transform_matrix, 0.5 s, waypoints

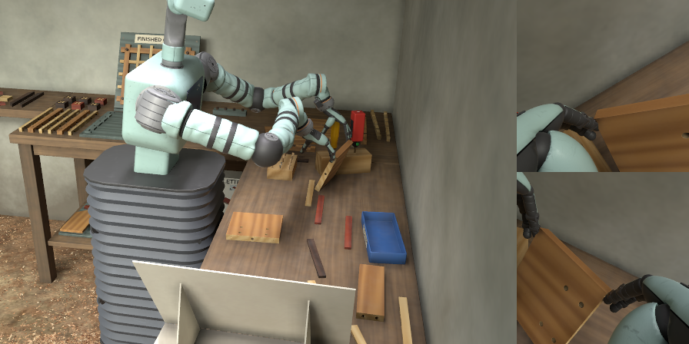R 478 146 150, -8 38 -92, 99 -9 -12, 81, tips 13 -10 103, 17 90 104, 3 90 105. L 527 281 154, -12 -19 -97, -96 -24 17, 81, tips 13 11 103, 17 -92 103, 3 -90 105. Base. Camera 566 -1661 893, -14 90 -41, 99 16 2
right matrix: 0.124 0.989 -0.077 0.478 0.920 -0.086 0.381 0.146 0.371 -0.118 -0.921 0.150; gripper: 0.081; thumb: 0.013 -0.010 0.103; index: 0.017 0.090 0.104; middle: 0.003 0.090 0.105
left matrix: 0.266 -0.956 -0.121 0.527 -0.951 -0.240 -0.194 0.281 0.157 0.167 -0.974 0.154; gripper: 0.081; thumb: 0.013 0.011 0.103; index: 0.017 -0.092 0.103; middle: 0.003 -0.090 0.105
base: 0.000 0.000 0.000

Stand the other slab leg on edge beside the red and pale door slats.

right matrix: 0.099 0.992 -0.081 0.470 0.921 -0.060 0.384 0.136 0.376 -0.113 -0.920 0.150; index: 0.030 0.087 0.103
left matrix: 0.236 -0.962 -0.137 0.531 -0.959 -0.208 -0.194 0.290 0.158 0.178 -0.971 0.154; gripper: 0.079; index: 0.025 -0.073 0.108
base: 0.000 0.001 0.000
